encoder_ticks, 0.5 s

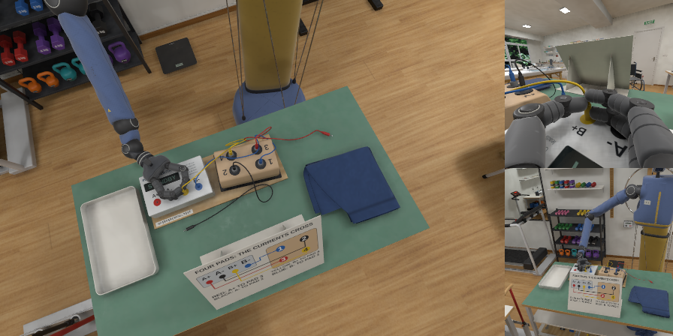R joints 23 60 -63 79 22 39 157, 798 -428 113, 70 72 -1, 71 -69 -8, 0, tips 0 -14 159, 15 3 160, -15 12 161. Torso joints 933. Base. Camera 1032 -166 1047, -30 0 -95, 9 100 -3
2309,2732,1335,2944,2295,2495,3836,0,0,-14,159,15,3,160,-15,12,161,933,0,0,2048

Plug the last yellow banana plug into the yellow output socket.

2307,2732,1339,2945,2294,2495,3836,0,0,4,148,15,-10,151,-15,-3,152,933,0,0,2048
